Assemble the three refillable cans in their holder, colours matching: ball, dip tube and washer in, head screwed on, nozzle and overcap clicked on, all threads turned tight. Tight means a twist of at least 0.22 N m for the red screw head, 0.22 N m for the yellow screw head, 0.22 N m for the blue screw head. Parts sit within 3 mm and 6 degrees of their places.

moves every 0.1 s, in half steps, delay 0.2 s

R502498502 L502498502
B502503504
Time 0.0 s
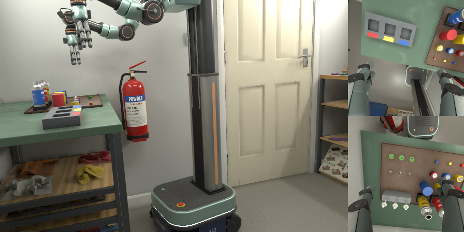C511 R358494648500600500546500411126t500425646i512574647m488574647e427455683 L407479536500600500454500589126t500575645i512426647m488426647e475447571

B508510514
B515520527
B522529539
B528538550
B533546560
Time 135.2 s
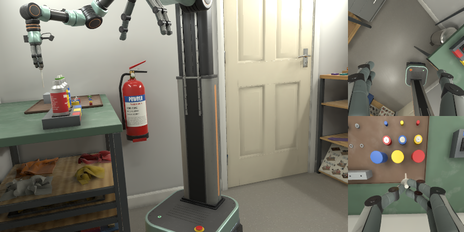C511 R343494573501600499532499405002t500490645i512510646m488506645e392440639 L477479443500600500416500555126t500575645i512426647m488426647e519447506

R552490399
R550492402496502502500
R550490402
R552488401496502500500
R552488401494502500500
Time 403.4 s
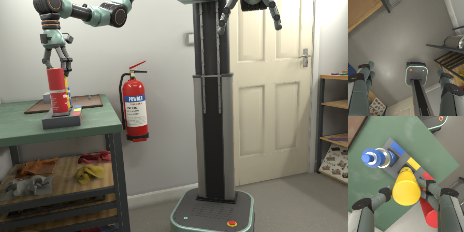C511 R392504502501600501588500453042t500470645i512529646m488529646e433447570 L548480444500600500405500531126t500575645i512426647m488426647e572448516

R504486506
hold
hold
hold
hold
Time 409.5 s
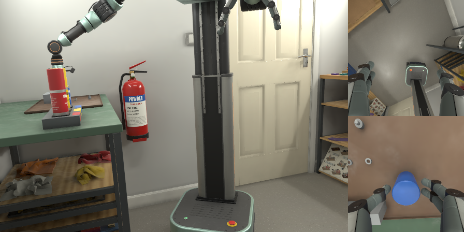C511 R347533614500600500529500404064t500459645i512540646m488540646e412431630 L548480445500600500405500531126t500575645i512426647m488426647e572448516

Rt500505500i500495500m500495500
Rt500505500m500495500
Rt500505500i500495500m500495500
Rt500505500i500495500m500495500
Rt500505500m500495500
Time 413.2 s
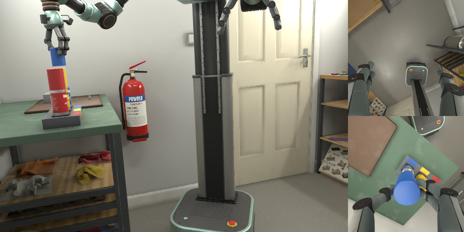C511 R386486524500600500584500445042t500471645i512529646m488530647e419445595 L548480445500600500405500531126t500575645i512426647m488426647e572448516

R502510504
hold
hold
R502500502498500500500t500513497i500490498m500489498
R502506504t500519494i500485496m500484496
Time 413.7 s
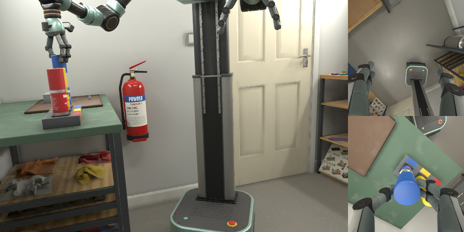C511 R386491524500600500584500445042t500471645i512529646m488530647e421446595 L548480445500600500405500531126t500575645i512426647m488426647e572448516

R502518506t500520494
R502532504m500483496
R502540502i500485496
R502538502
R504530502
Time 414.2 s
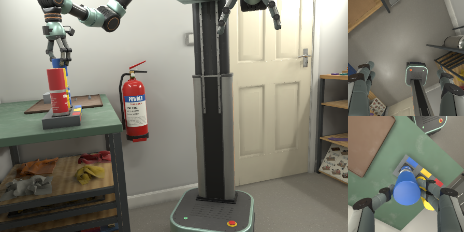C511 R386498524500600499584499445042t500471645i512529646m488530647e422448595 L548480445500600500405500531126t500575645i512426647m488426647e572448516

R504520502
R502516502
R502516502
R502522502
R502526502
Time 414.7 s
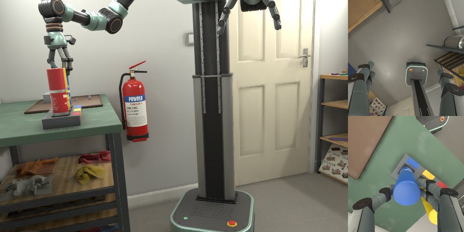C511 R386504524500600499584500445042t500471645i512529646m488530646e424449595 L548480445500600500405500531126t500575645i512426647m488426647e572448516

R502526504
R502522504
R502510504
R502498504
R502488504
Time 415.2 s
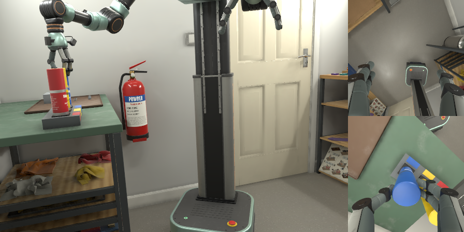C511 R386504524499600498584500445041t500470645i512528645m488529646e424450594 L549480445500600500405500531126t500575645i512426647m488426647e572448516

R502480504
R502480504
R504486504
hold
hold
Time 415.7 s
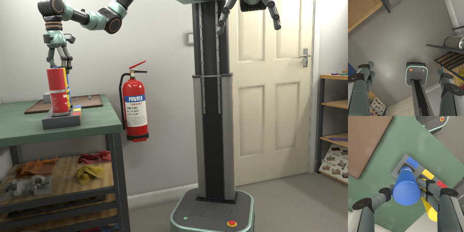C511 R386502524500600499584499445042t500470645i512529646m488530646e423449595 L548480445500600500405500531126t500575645i512426647m488426647e572448516

hold
R502508502
R502516502
R504510504
R504500502
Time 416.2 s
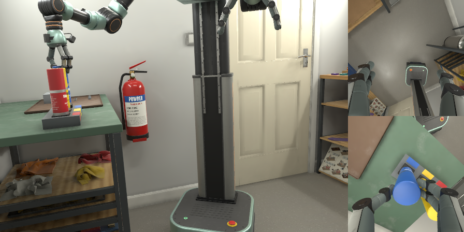C511 R386503524500600499584499445042t500470645i512529646m488530646e424449595 L548480445500600500405500531126t500575645i512426647m488426647e572448516

hold
hold
R502498502t500516496i500489498m500487497
Rt500505499i500496499m500496499
R502496502t500499500i500501500m500501500
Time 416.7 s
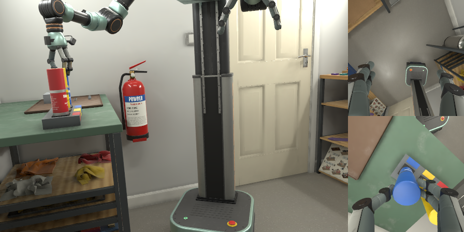C511 R386504524500600499584499445042t500470645i512529646m488530646e424449595 L548480445500600500405500531126t500575645i512426647m488426647e572448516

R502494502t500498500i500502500m500502500
R502484502t500497500i500503500m500503500
R502470502t500496500i500504500m500504500
R502458502t500488500i500512500m500512500
R504452504i500510500m500510500
R517456511
